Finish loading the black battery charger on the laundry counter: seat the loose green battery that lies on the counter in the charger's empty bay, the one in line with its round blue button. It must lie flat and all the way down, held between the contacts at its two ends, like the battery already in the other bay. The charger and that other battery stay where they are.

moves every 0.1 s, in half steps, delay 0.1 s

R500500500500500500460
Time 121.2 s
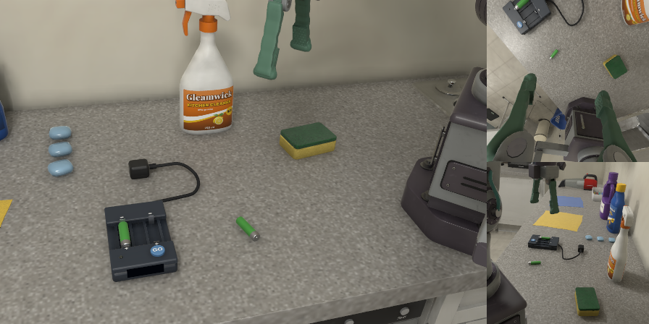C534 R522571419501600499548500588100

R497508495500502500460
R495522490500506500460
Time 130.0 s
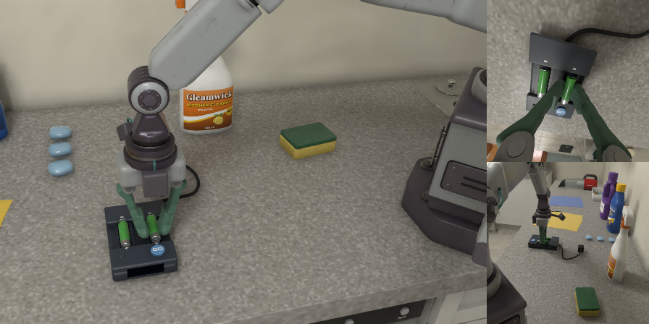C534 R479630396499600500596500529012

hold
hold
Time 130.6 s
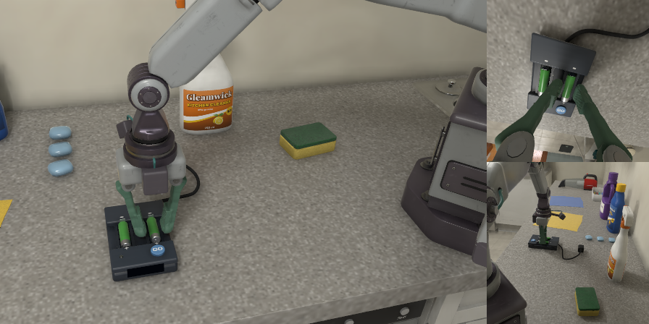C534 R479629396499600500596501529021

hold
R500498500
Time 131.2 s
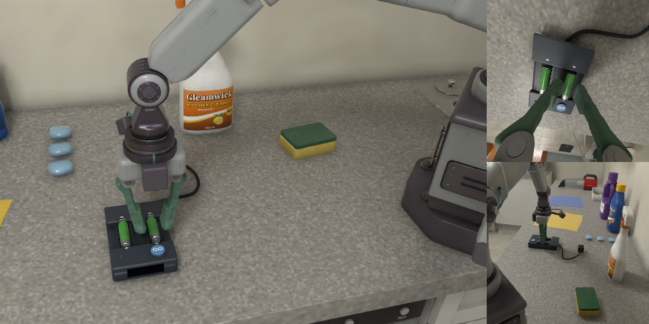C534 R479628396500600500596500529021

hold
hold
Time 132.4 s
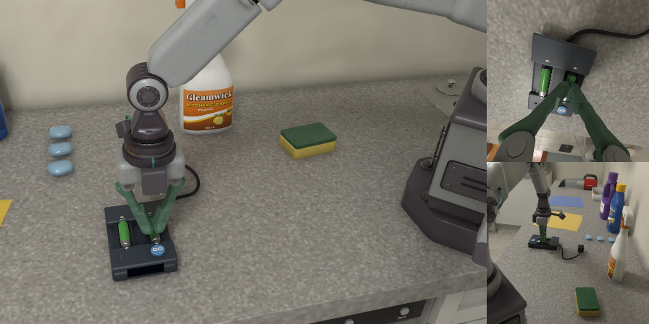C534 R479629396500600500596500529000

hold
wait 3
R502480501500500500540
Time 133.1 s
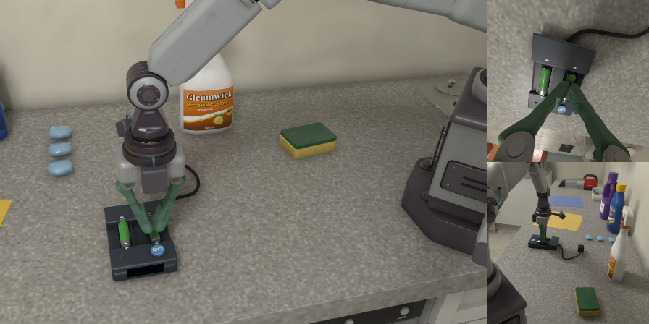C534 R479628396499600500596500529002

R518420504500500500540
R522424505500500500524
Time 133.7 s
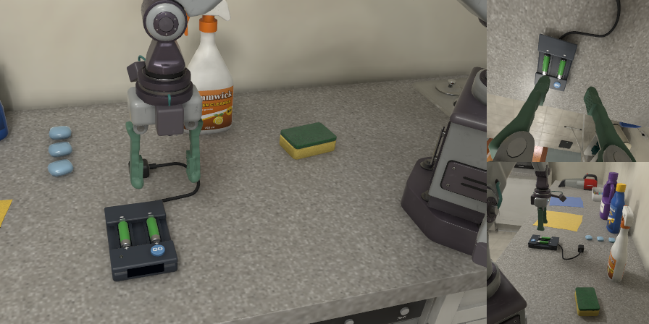C534 R484606397499600500596501529061

R504494501
hold
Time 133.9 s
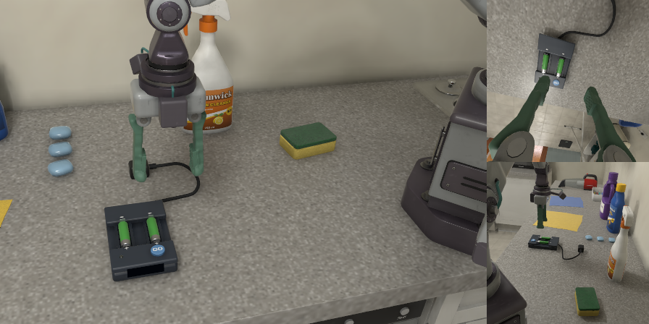C534 R485604398499600500596501529061

R500500500
hold
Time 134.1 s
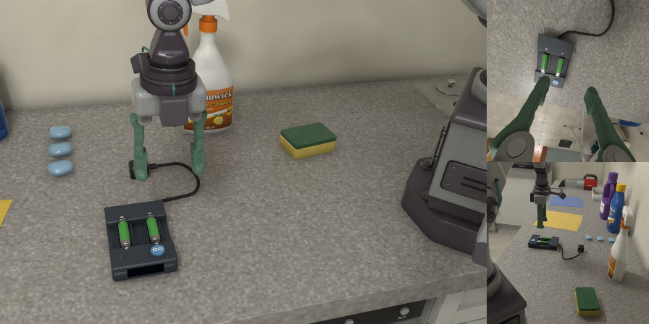C534 R485604398499600500596501529061

hold
hold
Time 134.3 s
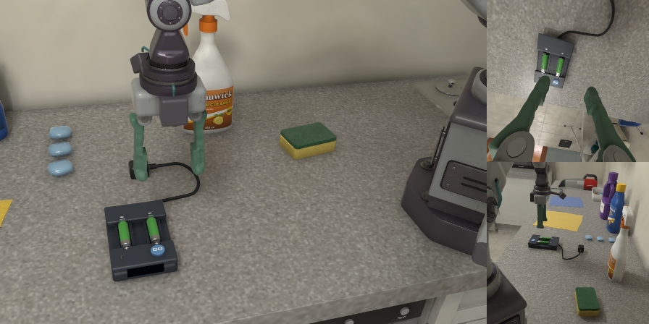C534 R485604398499600500596501529061

hold
hold
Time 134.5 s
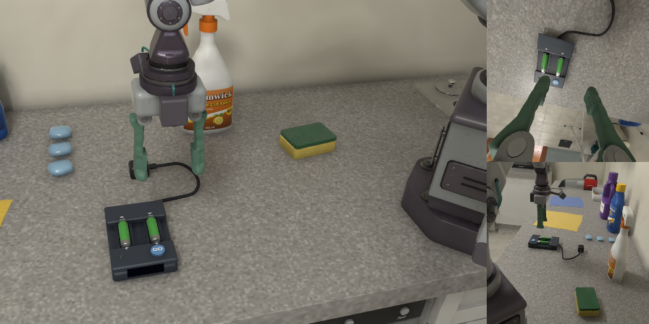C534 R485604398499600500596501529061

hold
hold
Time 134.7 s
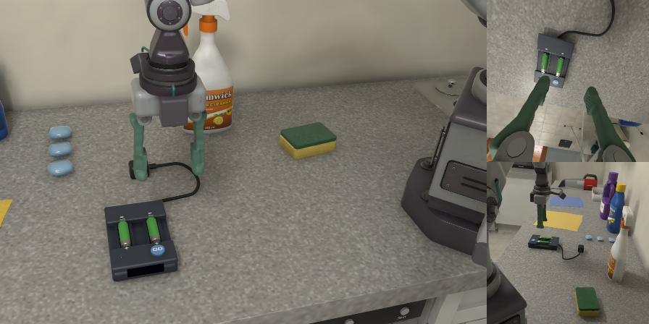C534 R485604398499600500596501529061

done
